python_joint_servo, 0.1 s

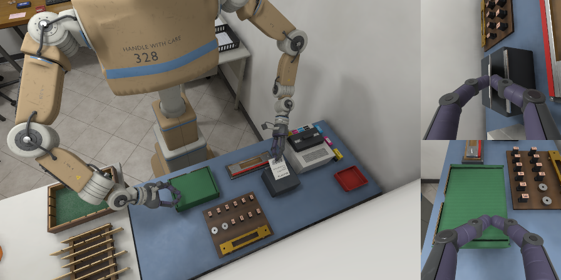R joints 61 34 -99 68 -27 24 132, 429 -132 121, 8 73 -68, 99 -11 0, 0, tips 0 -7 145, 0 7 146. L joints 39 52 -108 70 38 13 87, 453 310 111, 73 -55 -40, -47 3 -88, 0, tips 0 5 145, 0 -6 146. Torso joints 719. Base. Camera 712 -122 941, -47 22 -85, 42 91 0
right.servo_j([1.058, 0.597, -1.726, 1.195, -0.469, 0.414, 2.295])
right.gripper.move(0.000)
right.move_thumb(0.000, -0.007, 0.145)
right.move_index(0.000, 0.007, 0.146)
left.servo_j([0.686, 0.904, -1.887, 1.226, 0.656, 0.224, 1.510])
left.gripper.move(0.000)
left.move_thumb(0.000, 0.005, 0.145)
left.move_index(0.000, -0.006, 0.146)
torso.move(0.719)
base.move(0.000, 0.000, 0.000)

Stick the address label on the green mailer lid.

right.servo_j([1.059, 0.598, -1.726, 1.197, -0.470, 0.412, 2.296])
right.move_thumb(0.000, -0.004, 0.144)
right.move_index(0.000, 0.003, 0.145)
left.servo_j([0.768, 0.945, -1.944, 1.306, 0.639, 0.188, 1.518])
left.move_thumb(0.000, -0.005, 0.140)
left.move_index(0.000, 0.012, 0.137)
